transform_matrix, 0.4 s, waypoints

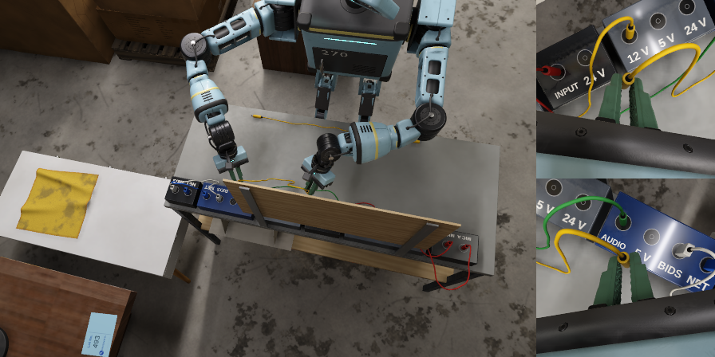R 601 -310 141, 42 21 -88, 61 -79 10, 12. L 590 -48 142, 42 -22 -88, -62 -78 -10, 11. Base. Camera 1023 59 1441, -32 -19 -93, -23 97 -11
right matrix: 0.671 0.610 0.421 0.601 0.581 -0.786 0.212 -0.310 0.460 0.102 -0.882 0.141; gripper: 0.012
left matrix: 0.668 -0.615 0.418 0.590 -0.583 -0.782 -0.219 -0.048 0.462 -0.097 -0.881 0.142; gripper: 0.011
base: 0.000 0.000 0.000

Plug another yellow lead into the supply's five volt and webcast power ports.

right matrix: 0.661 0.516 0.545 0.639 0.410 -0.856 0.314 -0.332 0.628 0.016 -0.778 0.117; gripper: 0.000
left matrix: 0.662 -0.524 0.537 0.635 -0.412 -0.852 -0.323 -0.126 0.626 -0.007 -0.779 0.121; gripper: 0.000
